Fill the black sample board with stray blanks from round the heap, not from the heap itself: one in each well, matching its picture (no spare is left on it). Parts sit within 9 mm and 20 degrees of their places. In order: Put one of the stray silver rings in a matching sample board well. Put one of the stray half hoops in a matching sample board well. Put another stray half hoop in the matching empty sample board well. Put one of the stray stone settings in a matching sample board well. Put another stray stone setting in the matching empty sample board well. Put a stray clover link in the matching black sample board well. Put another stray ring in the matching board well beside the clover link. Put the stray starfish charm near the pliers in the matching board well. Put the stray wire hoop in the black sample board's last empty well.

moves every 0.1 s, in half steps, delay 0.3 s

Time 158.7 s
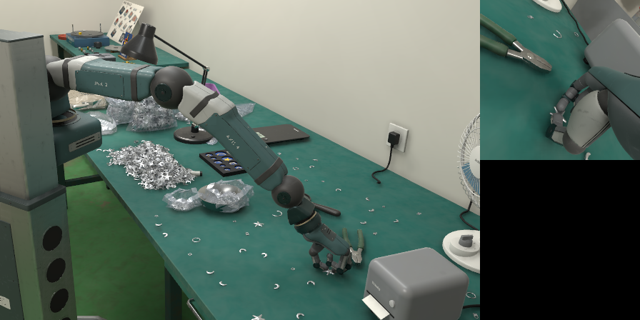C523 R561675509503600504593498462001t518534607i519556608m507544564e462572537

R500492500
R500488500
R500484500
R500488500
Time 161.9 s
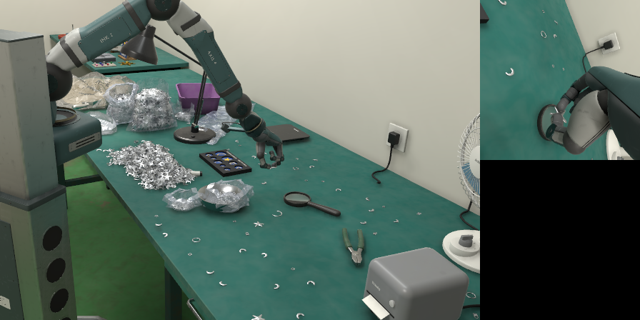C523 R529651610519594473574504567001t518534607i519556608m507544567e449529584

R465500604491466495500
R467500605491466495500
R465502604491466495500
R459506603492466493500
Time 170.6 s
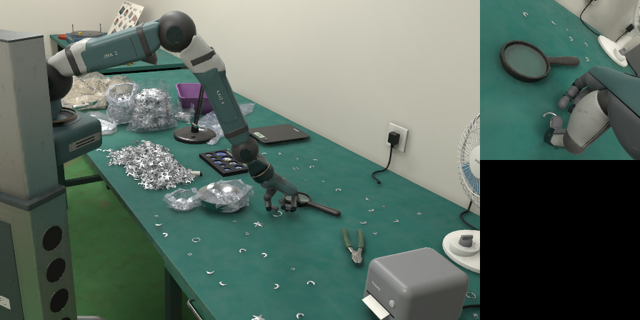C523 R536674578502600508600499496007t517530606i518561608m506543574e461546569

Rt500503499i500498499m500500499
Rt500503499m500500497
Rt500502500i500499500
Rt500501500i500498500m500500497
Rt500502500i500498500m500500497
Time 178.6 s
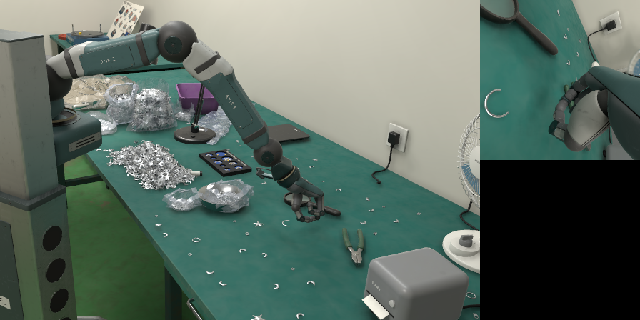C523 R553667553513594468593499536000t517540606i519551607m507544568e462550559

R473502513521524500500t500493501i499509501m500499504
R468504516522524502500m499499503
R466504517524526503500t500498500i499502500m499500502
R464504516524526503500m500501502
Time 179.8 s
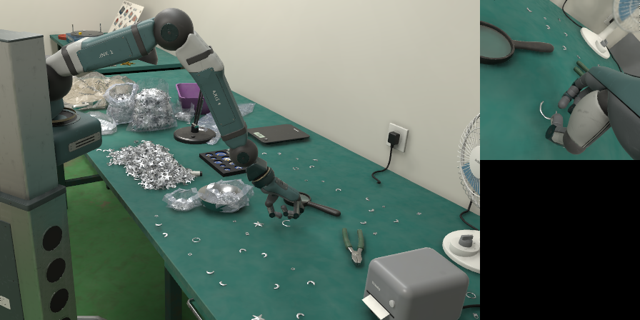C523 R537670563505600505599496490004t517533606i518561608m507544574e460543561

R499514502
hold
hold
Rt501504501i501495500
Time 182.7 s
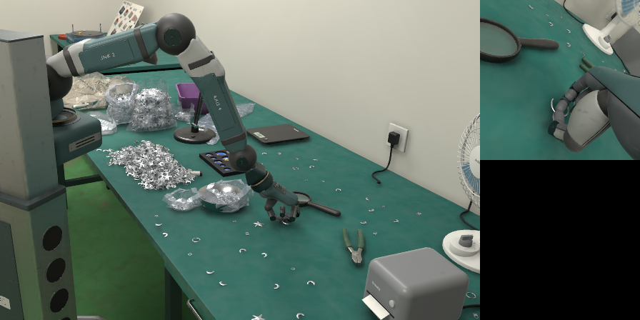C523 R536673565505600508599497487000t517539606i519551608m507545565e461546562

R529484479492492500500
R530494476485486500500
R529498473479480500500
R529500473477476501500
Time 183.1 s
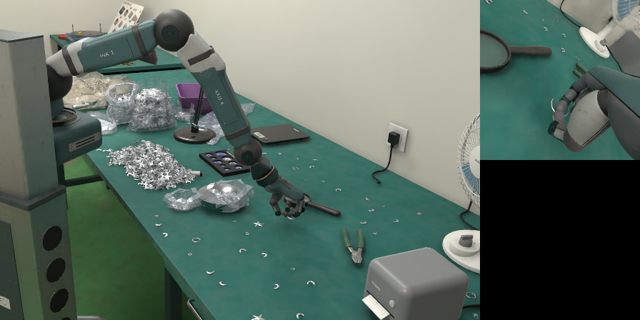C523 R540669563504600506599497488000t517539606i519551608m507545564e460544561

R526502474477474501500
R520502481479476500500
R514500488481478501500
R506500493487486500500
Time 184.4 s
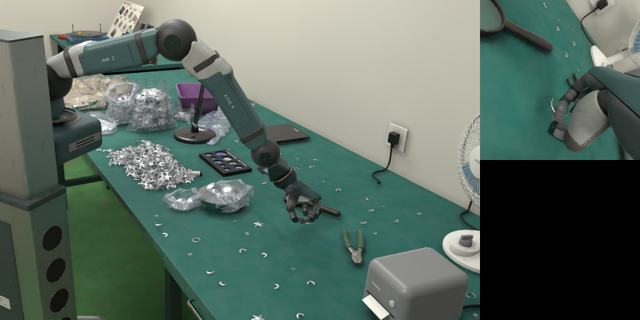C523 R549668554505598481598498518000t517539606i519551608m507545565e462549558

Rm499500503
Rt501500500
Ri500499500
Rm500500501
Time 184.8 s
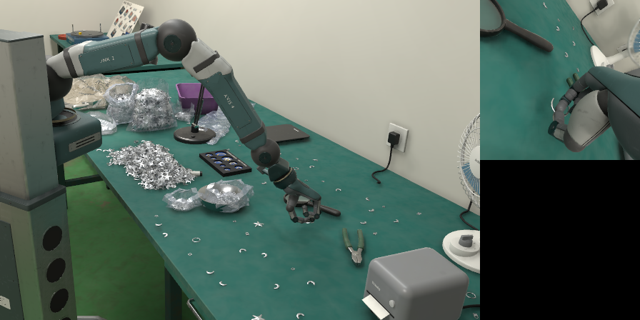C523 R549668554505598481598498518000t517539606i519552608m507544568e462549558

R502500501
R504502501m500500501
R508504502m500500501
R514506502i500501500m500500502
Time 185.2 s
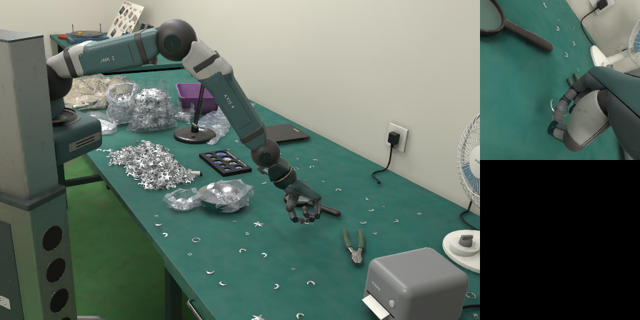C523 R549668554505598481598498518000t518538606i519552608m506543570e462549558

R518504503500498500500t499498500i499505500m500500502
R520504504t500493500i499511500m500500502
R520500504m500500502
R520498504t500495500
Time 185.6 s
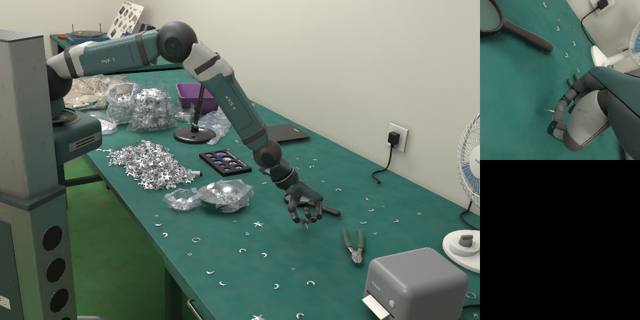C523 R551669554505598481598498518000t518538606i519552608m506543571e462551559

R514496502
R503496497506508500500
R494498492513516500500
R486498485515522498500
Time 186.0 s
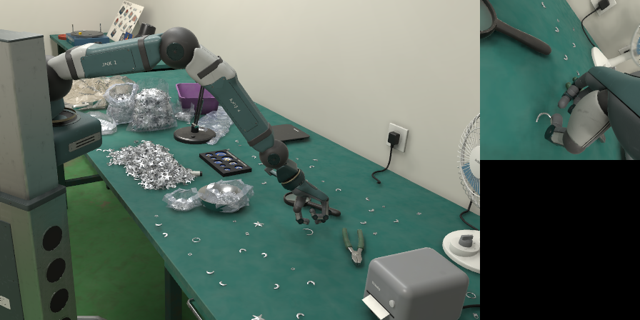C523 R555669555505598481598498519006t518532606i518562608m506543574e463554559

R481498480517526499500
R476498476519528499500
R474498474519528499500
R476498474517528499500
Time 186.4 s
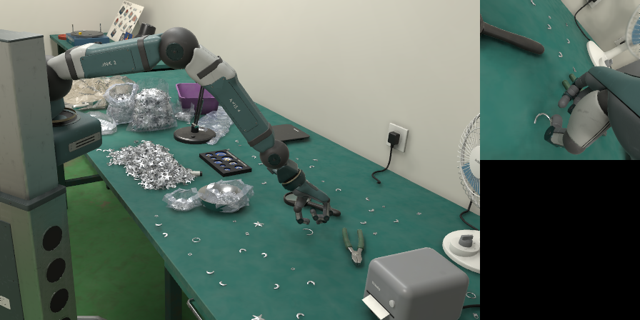C523 R555669554504599488600497509007t518531606i518563608m506543574e463553558

R480500477516526501500
R485498481516524501500
R488498486515522500500
R492500491509512498500
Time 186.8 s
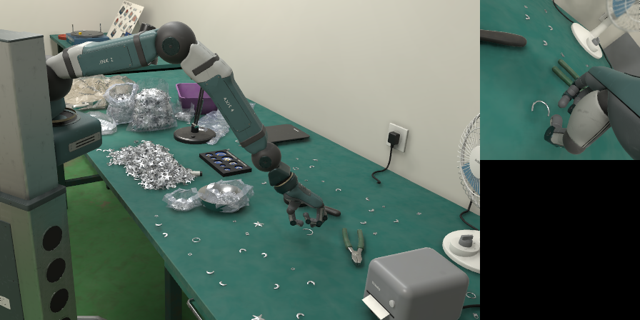C523 R550668549504600501599497488007t518531606i518563608m506543574e462550555

hold
R500500500500500500500
hold
R502500501502502501500i500499499
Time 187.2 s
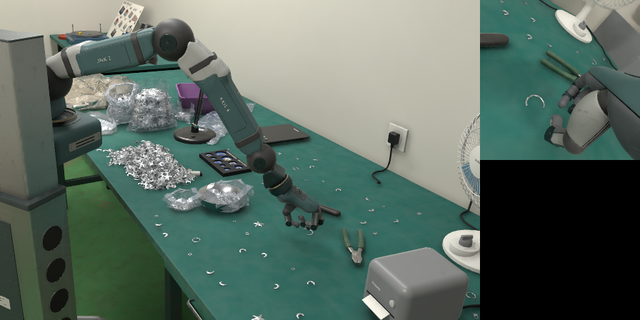C523 R547668546505599510596498473007t518531606i518563608m506543574e461548553

R508502507507508496500t500503499i500497498m500500499
R517506513514516494500t500501500i500499500m500501500
R527510521519522491500t500502500i500498500m500500499
R533512522521522492500t500503499i500497499m500500497
R528520519519518493500t500499500i500500501m500500501
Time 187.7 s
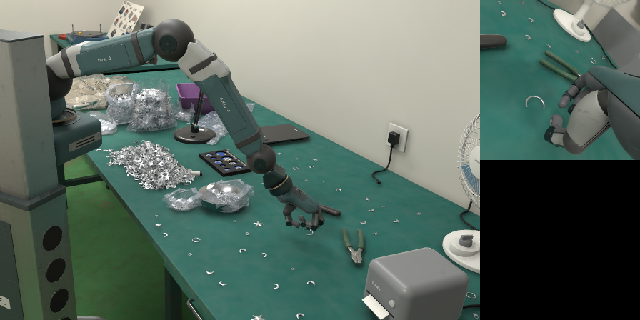C523 R547668547505599511596498472006t518531606i518562608m506543574e461549553

R519526512512514493500t500499501i500501501
R508526507507508496500t500499501
R503520503
R500510500
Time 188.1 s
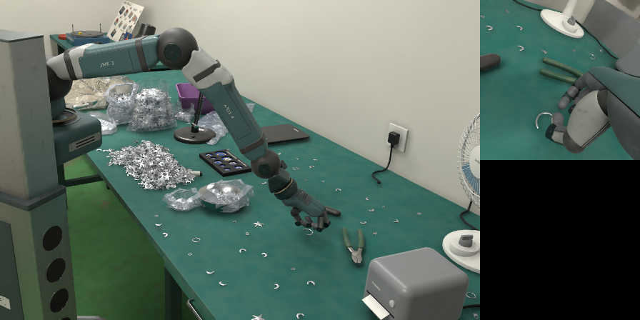C523 R554670551513596523590498457002t518534606i518559607m506543572e463554555

hold
hold
R500502500
hold
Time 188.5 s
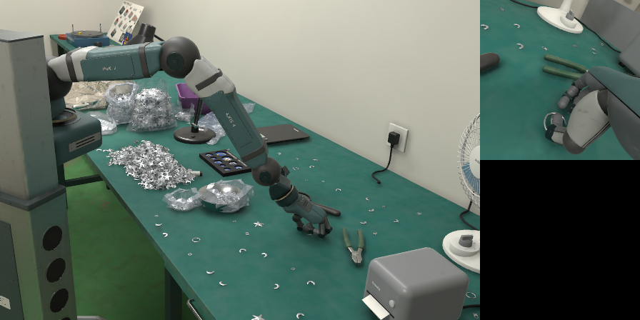C523 R556675553516595527588498453004t518533606i518561608m506543574e464559555

hold
Rt499505500i500495500
hold
Ri501495500
Ri501495500
Ri501495499
Rt500501500
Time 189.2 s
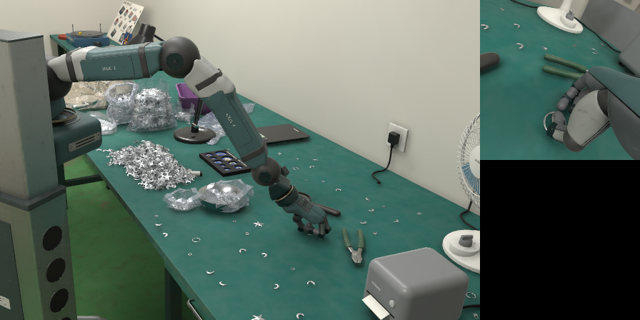C523 R555675553516595527588498453000t518537606i518557608m506543574e464559555

Rt500503501i500498500
Rt500499500i500499500
Rt500501499i500497498m500500498
Rt500501498m500500497
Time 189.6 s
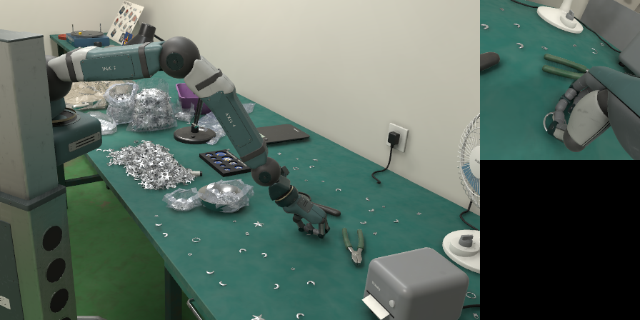C523 R555675553516595527588498453000t518539606i519553608m506543574e464559555

R500500500495494503500t500503499i500496498m500500497
R502500499488486507500t500502499m500500497
R504498499483478508500t500501500i500498499m500500497
R506498502481476507500m500500497
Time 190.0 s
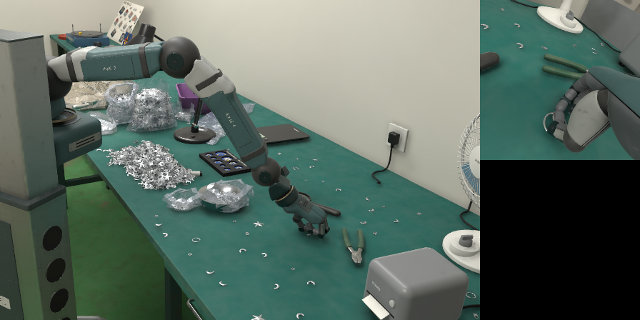C523 R555675553516595527588498453000t518538606i519552608m506544573e464559555

R505500504481474507500
R505500504481474507500
R505500506482474505500
R505500506480474503500
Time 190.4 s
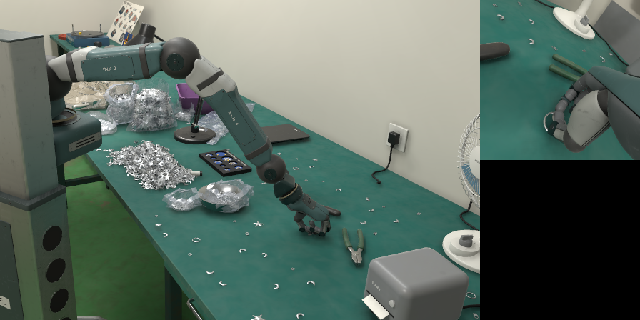C523 R556675552507598516595498468000t518538606i519552608m507544569e464559555

R503502505480474503500
R503502503481474501500
R503502503481476501500
R503502503481476501500t500502499i500497498
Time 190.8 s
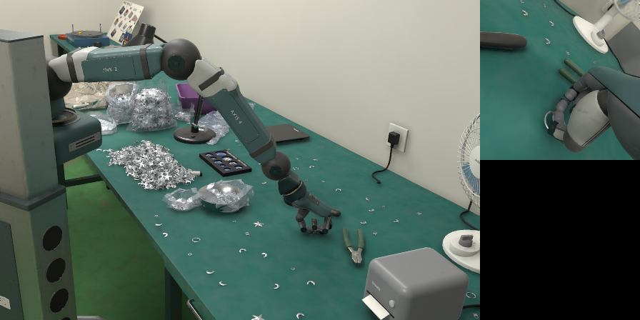C523 R557675553502600503599498487000t518538606i519552608m507544568e465560556

R503500505481474501500m500500499
R503500505482474499500t500502500i500497499m500501498
R503500505480476496500m500501498
R501500504480474496500m500501498
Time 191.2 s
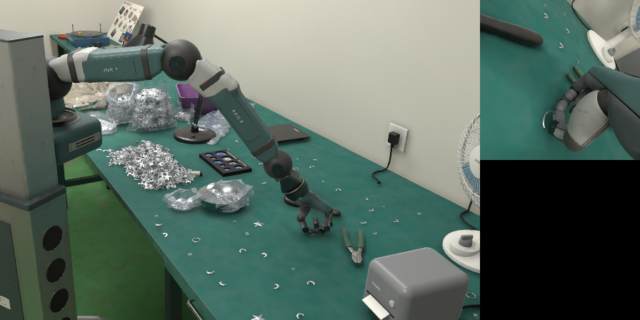C523 R557675553502600492600498503000t518539605i519551607m507544568e465561557

R501500504480474496500t501503499i501497498
R501500504479474494500m500500499
R501502504479474492500
R501502504478476491500t500502500i500498499m500499500
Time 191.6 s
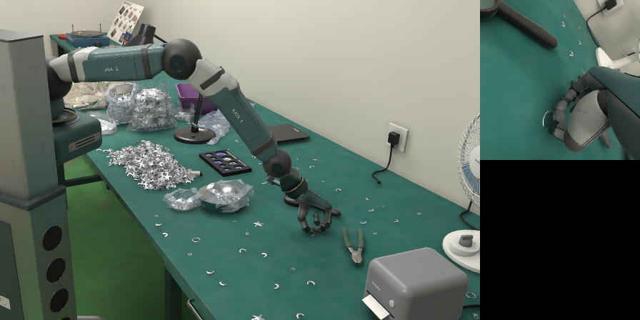C523 R558675553507597478597498522000t517539605i519551608m507545566e465561558

R499502504476474489500m500499501
R499502502477474487500t501503499i500497498m500500501
R499502502480480490500m500501500
Rt501501500i501498499
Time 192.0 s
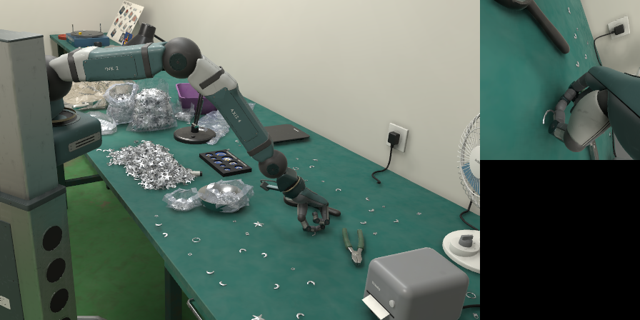C523 R558674554519591464590498543000t517540605i520551608m507544565e465560560

Rt500499500i500500499m500500501
Rt500496501i499504500m500499503
Rt501493501i499509500m500500506
Rt501493502i499510501m500500503
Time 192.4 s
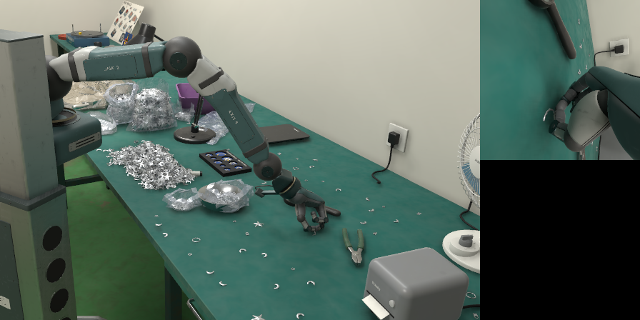C523 R559674554528586457585499553000t517540605i519551607m507545565e465560561

Rm500500502
Rt501496502m499499504
Ri499500500
Ri500499500
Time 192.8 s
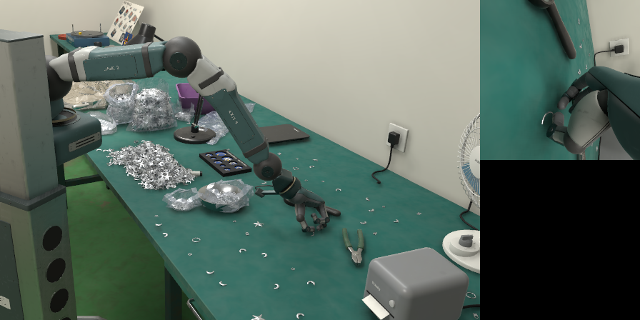C523 R559674554528586457585499553003t517534605i518560608m507544570e465560561

hold
Rt501498502
hold
R498500499
R498498499t501498502
R501494498506506500500
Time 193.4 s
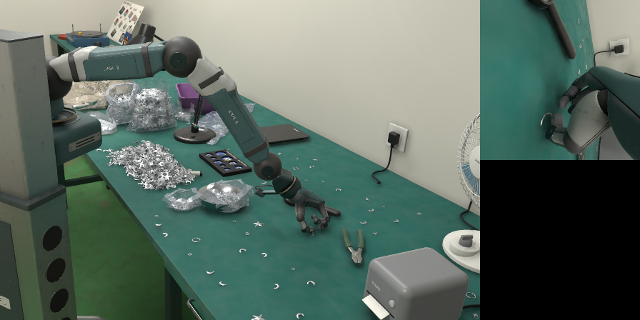C523 R559674554528586457585499553004t517533606i518561608m506543574e465560561

R501490498516516503500
R498486493524526503500t501500500
R493486488530532505500t500501499
R491488483532536505500t498490499i498511499
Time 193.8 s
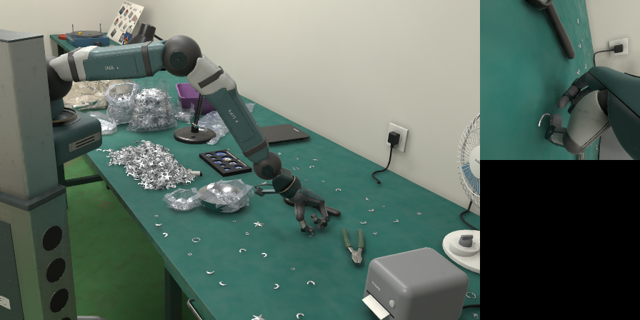C523 R559673554527586458586498552006t518532607i518561608m506543574e465559560

R487492480534538506500t497486500i498515499
R485496479534540506500
R485496479534540506500t498494500
R487496480532540505500
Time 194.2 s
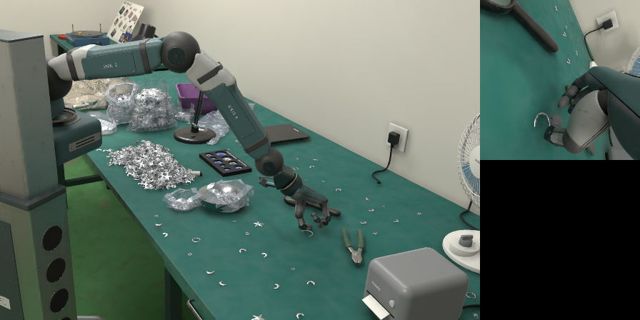C523 R557671552517594471595493531009t518529607i518564608m506543574e464556558

R489498482532540505500t500499499
R490498485530538505500
R491498487526534504500
R494498492518524503500t501500500
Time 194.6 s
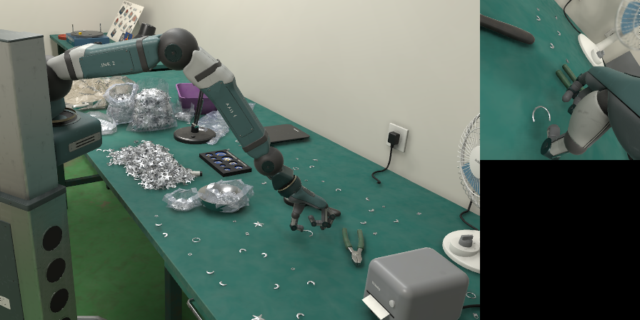C523 R554670549507599492600493500027t515518607i516576607m506543574e463554555

R497500495508512502500
R501500498
R500500500500500500500
hold
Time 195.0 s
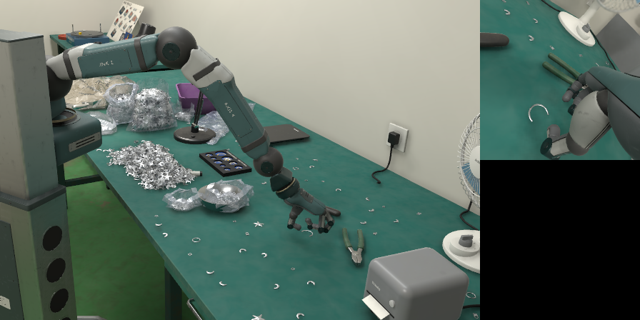C523 R552670547504600509597498475027t516517606i516576607m506543574e463553553

R499500502503504497500
R498502506511514493500
R499502510517520491500
R498502512520524489500
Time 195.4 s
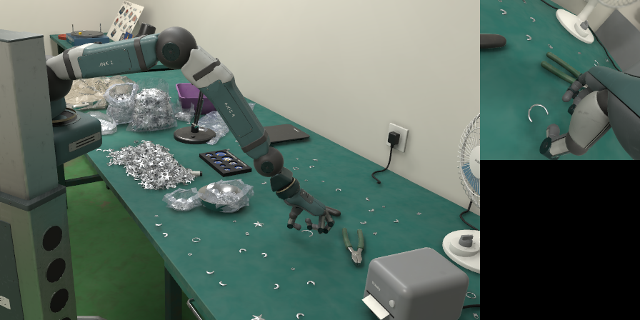C523 R552670547505599510596498473027t516517607i516576607m506543574e463553553

R498504514522524488500
R497506516522524488500
R498508514522524488500
R500510513524524488500
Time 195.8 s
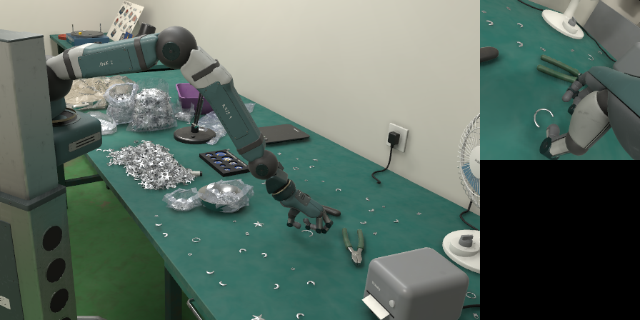C523 R552671549514597521591496458027t516517607i516576607m506543574e463553553

R499514510519520491500
R498516506514514494500
R499512502510510495500
R500510500
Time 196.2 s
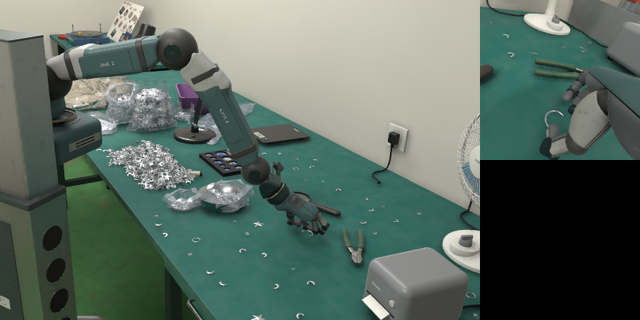C523 R552672553527590533582497443027t516517607i516576607m506543574e463554554

R500508500
R500508500
hold
hold
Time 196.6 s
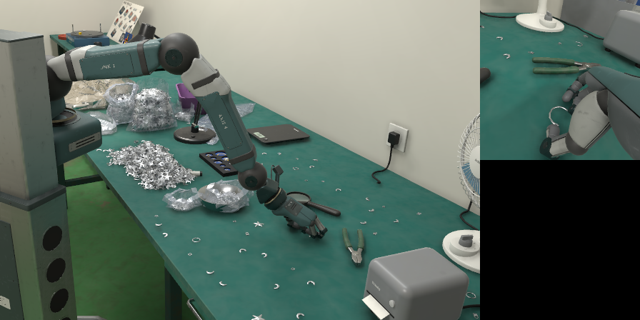C523 R552675553531588537578498438027t516517607i516576607m506543574e464557555

Rt500505500i501495500
hold
Ri501495500
Ri500495500
Rt499502500i500495500
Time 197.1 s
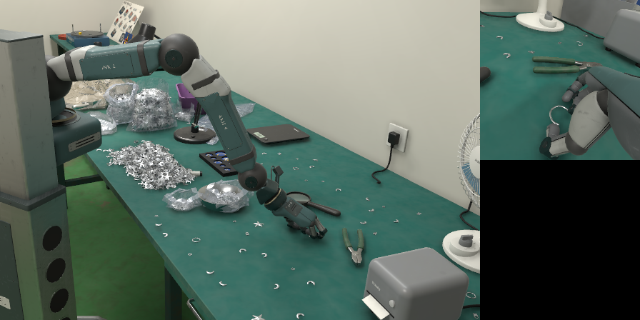C523 R552675553531588537578498438026t517518606i516575607m506543574e464557555

Rt499502500i500495500
Rt499497500i501495500
Ri501495500
Ri501495500
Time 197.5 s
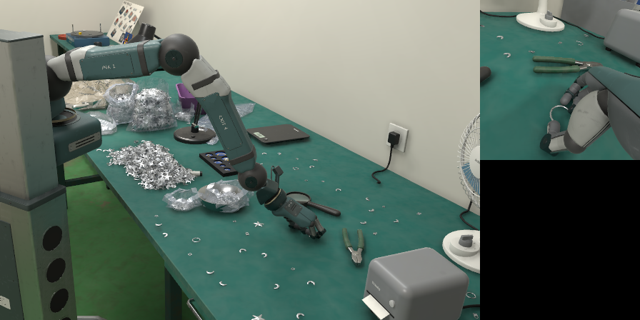C523 R552675553531588537578498438019t518522606i517568607m506543574e464557555

Ri500495500
Ri500495500
Ri500495500
Ri501495500
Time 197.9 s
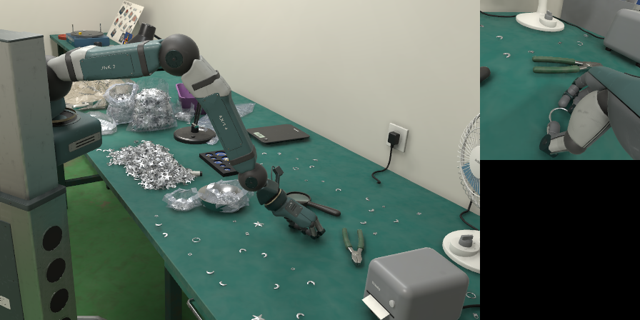C523 R552675553531588537578498438017t518520606i518563608m506543574e464557555

Ri501495500
Ri501495500
Ri500499500
Rt499502500i500498498m500500499
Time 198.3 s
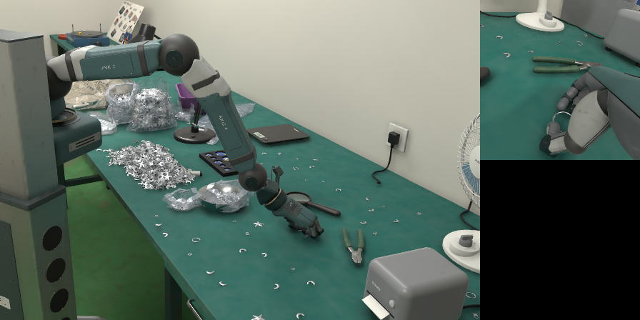C523 R552675553531588537578498438015t518520606i519557608m506543574e464557555

Rt499504500i500497498m501500497
hold
Rt499503500m500500497
Rt499503500i500498500m500500497
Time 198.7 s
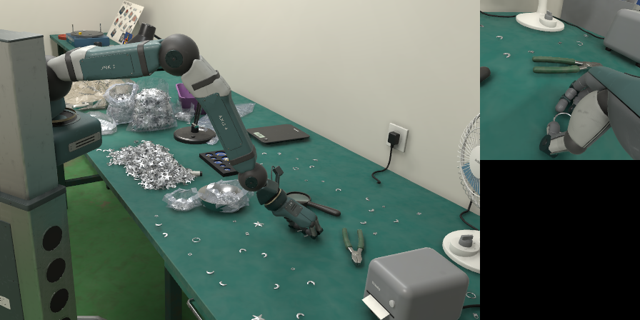C523 R552675553531588537578498438013t518520606i519553608m506543574e464557555

Ri500498500m500500497
Rt499502500i500497500m500500497
Rt500503500m500500497
Rt500503500
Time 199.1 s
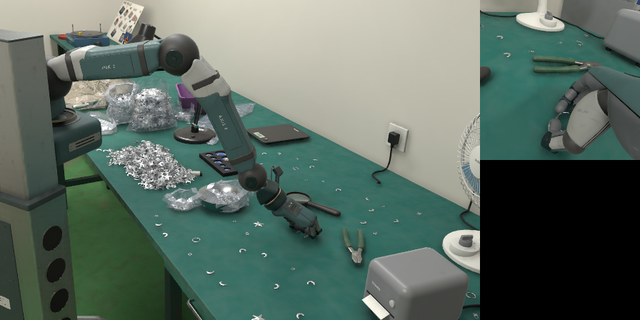C523 R552675553531588537578498438007t518525606i520550606m507543570e464557555

Rt500503500m500501498
Rt500503500
hold
Rt500502500
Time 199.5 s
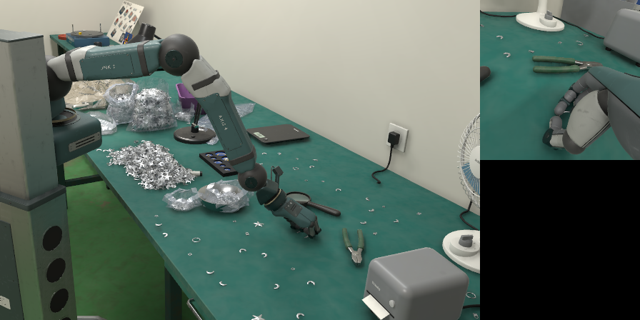C523 R552675553531588537578498438002t518528605i520547606m507543566e464557555

hold
Rt499501500
Rt499501500
hold
R500502500498498501500t500501500
R502500501492490506500
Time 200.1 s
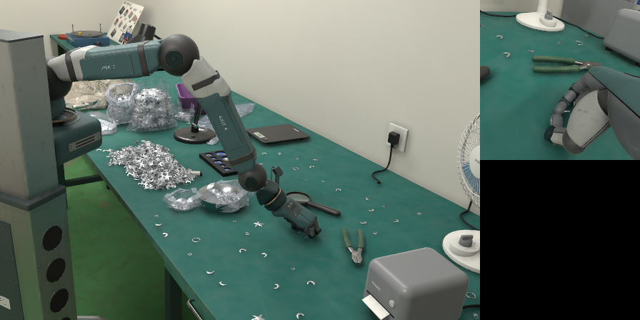C523 R552675553531588537578498438000t518532605i520547606m507544565e464557555

R502498501484482512500
R502496501480478513500
R502498501480476513500
R501498502480476511500
R503500503481476509500
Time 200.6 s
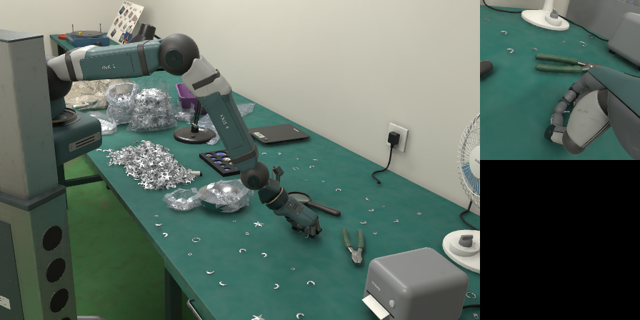C523 R552675553525591533582498443000t518533605i520547606m507544565e464557555

R501500502483478508500
R502500501483478508500
R501498502481476507500
R501500502482476505500
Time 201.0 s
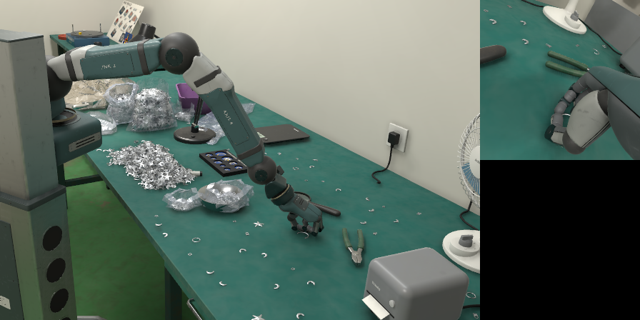C523 R552675553514596524590498457000t518533605i520547606m507544565e464556555

R501500502482476505500
R499500502484478504500
R499500502489486501500
hold
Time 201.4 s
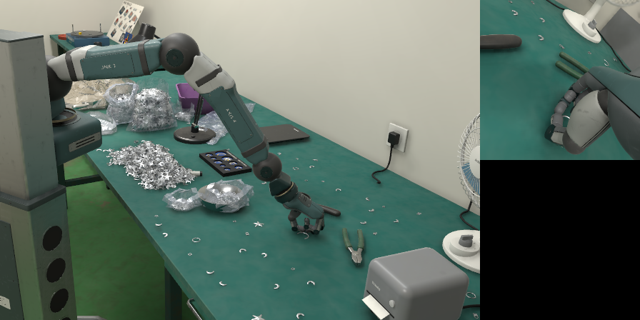C523 R552675553505599511597498475000t518533605i520547606m507544565e464557556

Ri500504500m500500502
Rt500500501i499509501m500500504
Rt499500501i498512501m500498506
R500498500i498510501m499499507
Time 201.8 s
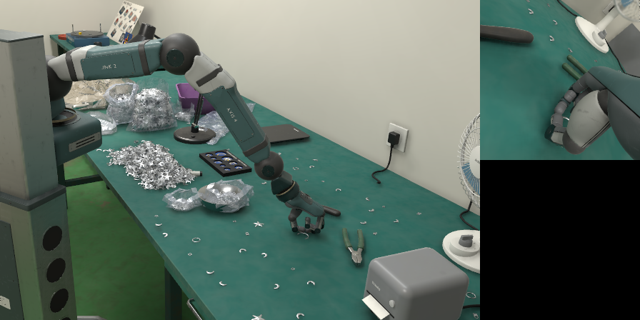C523 R552675553503600503599498486000t518533605i520547606m507544565e464557556

hold
R500500500m500500502
Rm500501501
hold
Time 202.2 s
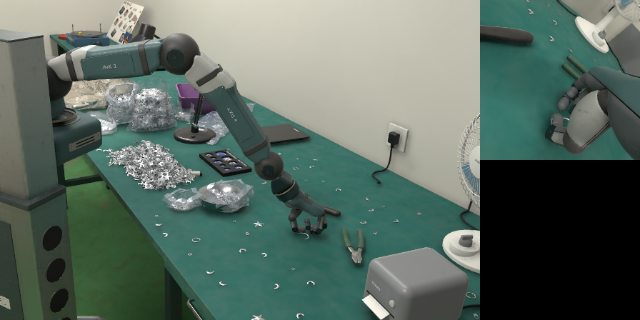C523 R552675553503600504599498486003t518533606i518559607m506543571e464557556

hold
R500490500502502501500
R497480497504506499500t500494500i499506500
R490478485506512500500t499486501i498515500
R485482473509516498500t498487501
R484486470509516498500t499491501
